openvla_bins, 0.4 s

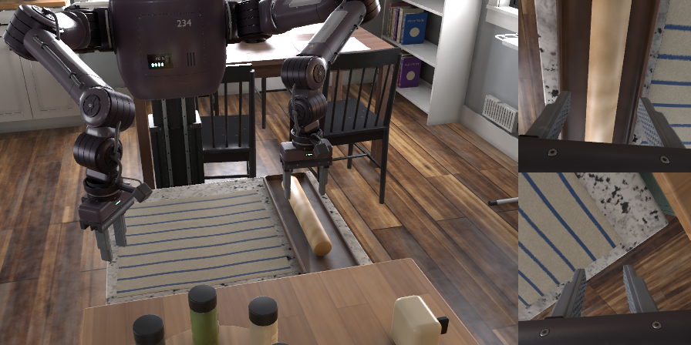R -283 146 1065, 1 88 47, -33 45 -83, 40. L 107 43 1276, 1 88 47, -98 10 -17, 72. Base. Camera 727, -1 -88 -47

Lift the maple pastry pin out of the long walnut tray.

128 128 128 128 128 128 92 129 159 145 128 129 128 168 128 128 128
